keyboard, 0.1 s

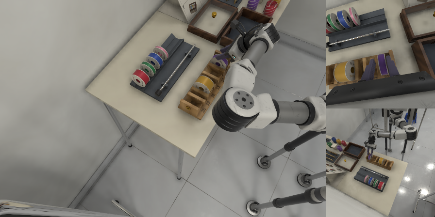R 208 783 636, -50 80 33, 55 0 84, 32. Camera 894, -4 90 44, 100 5 0

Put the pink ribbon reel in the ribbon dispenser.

> a1 r17 s1
